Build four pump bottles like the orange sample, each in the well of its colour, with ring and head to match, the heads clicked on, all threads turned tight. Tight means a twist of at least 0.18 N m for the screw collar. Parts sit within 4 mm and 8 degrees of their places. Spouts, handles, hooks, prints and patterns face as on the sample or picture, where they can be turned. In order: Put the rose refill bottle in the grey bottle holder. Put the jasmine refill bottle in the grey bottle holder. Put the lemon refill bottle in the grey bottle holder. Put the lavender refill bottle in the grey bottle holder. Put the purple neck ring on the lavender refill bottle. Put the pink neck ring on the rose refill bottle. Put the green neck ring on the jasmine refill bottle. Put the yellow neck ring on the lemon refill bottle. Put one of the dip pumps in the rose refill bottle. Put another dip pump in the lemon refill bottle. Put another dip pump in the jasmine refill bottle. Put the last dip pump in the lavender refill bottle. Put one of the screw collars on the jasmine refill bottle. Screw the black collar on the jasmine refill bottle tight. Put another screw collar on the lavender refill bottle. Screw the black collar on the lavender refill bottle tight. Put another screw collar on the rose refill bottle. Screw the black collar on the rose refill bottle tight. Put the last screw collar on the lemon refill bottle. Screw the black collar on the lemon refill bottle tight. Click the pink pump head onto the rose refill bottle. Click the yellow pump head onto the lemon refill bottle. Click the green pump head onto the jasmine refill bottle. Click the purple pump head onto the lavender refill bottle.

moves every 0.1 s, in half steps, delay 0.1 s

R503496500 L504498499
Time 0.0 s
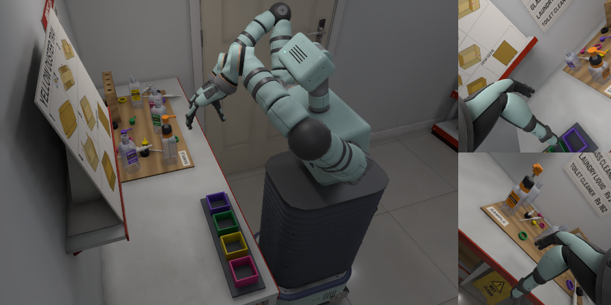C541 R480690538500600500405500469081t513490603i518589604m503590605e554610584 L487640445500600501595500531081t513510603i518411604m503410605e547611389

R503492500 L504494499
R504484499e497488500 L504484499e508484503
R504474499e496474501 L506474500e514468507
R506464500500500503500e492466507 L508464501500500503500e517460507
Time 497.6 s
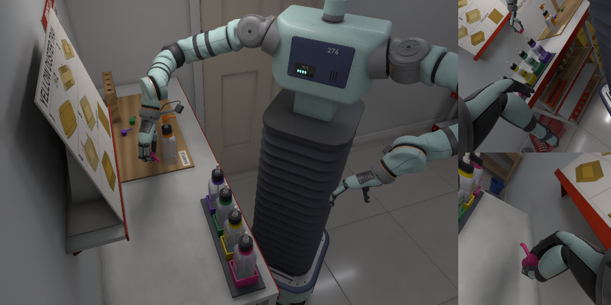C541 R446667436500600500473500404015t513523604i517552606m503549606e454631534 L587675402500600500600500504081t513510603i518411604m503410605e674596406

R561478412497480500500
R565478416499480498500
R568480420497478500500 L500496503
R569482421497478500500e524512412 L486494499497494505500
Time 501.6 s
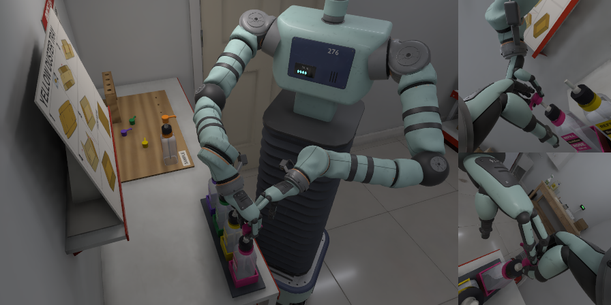C541 R514666370500600497564498423015t513523604i517552606m503549606e490630460 L523668379460584463565555553081t513510603i518411604m503410605e630645403

R500506503 L500512500
R500506503 L501512504
R500508503 L501514504
R500508503 L501516502
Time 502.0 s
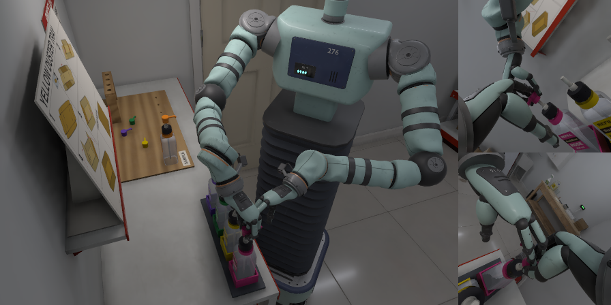C541 R514668370500600497564498423015t513523604i517552606m503549606e490631460 L522671379459583462564555553081t513510603i518409604m503408605e630646404

R501508502 L500518500i500503501m500503501
R501510502 L500520500m500504501
R500508503 L501520502i500505502m500506502
R498506501 L500516500i500507503m500508502
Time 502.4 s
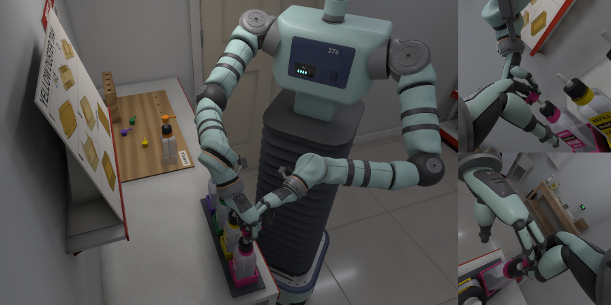C541 R514669370500600496564498423015t513523604i517551606m503549606e491631460 L522673379459583462564556552081t513510603i517406602m503405604e630648405

Li500509504m501510503
Li501510504m501511503
Li501511504m501512503
L500512500m500512503
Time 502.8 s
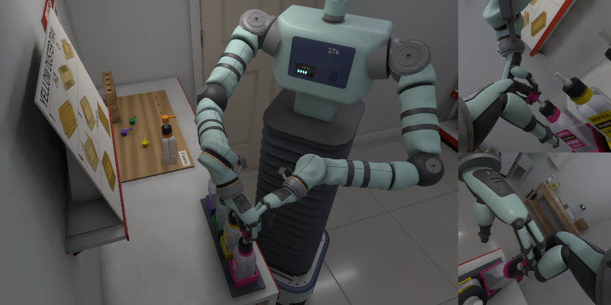C541 R514670370500600496564498423015t513523604i517551606m503549605e491631460 L522674379458582461564557552081t513511603i518407603m504406604e630648406

R501502502 L500518500i500511504m500513503
R501504502 L501524502i500511504m500513503
Li500512504m500514503
L500518500i500512504m500515502
